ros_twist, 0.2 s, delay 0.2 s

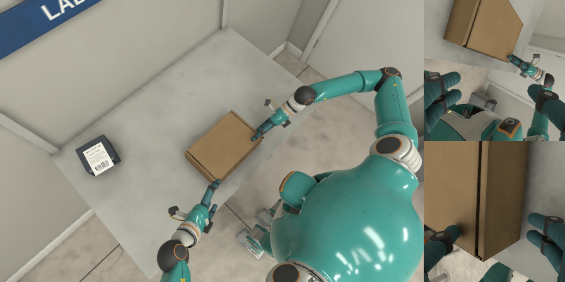R 384 -124 69, 19 65 -74, 11 -76 -64, 79, tips 0 -49 145, 12 47 147, -12 47 147. L 320 203 235, 20 -78 -60, 30 -53 79, 79, tips 0 49 145, 12 -48 146, -12 -48 146. Base. Camera 248 311 996, 25 -28 -93, -71 -71 3

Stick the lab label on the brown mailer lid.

right_twist: {linear: {x: 0.006, y: -0.041, z: 0.143}, angular: {x: -0.10, y: -0.28, z: 0.21}}
right_gripper: {position: 0.073}
right_thumb: {thumb_x: 0.000, thumb_y: -0.007, thumb_z: -0.001}
right_index: {index_x: 0.000, index_y: -0.020, index_z: 0.000}
right_middle: {middle_x: 0.000, middle_y: -0.017, middle_z: 0.000}
left_twist: {linear: {x: 0.183, y: 0.110, z: -0.064}, angular: {x: 0.23, y: -0.02, z: 0.47}}
left_gripper: {position: 0.045}
left_thumb: {thumb_x: 0.000, thumb_y: -0.041, thumb_z: 0.000}
left_index: {index_x: 0.000, index_y: 0.045, index_z: 0.000}
left_middle: {middle_x: 0.000, middle_y: 0.043, middle_z: 0.000}
cmd_vel: {linear: {x: 0.000, y: 0.000}, angular: {z: 0.00}}
